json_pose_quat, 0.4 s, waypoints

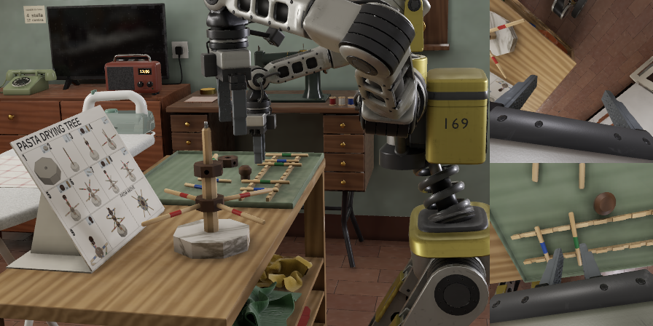R 416 -404 889, -1 1 -100, 3 -100 -1, 29. L 300 345 1135, 0 0 -100, -42 91 0, 110. Base. Camera -19 1634 1391, 22 -95 -24, -98 -22 -4
{"right": {"position": [0.416, -0.404, 0.889], "rotation": [0.005, -1.000, -0.014, 0.003], "gripper": 0.029}, "left": {"position": [0.300, 0.345, 1.135], "rotation": [0.000, 0.217, -0.976, 0.002], "gripper": 0.110}, "base": [0.000, 0.000, 0.000]}

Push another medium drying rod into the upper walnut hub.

{"right": {"position": [0.415, -0.413, 0.887], "rotation": [-0.002, -1.000, 0.006, -0.002]}}
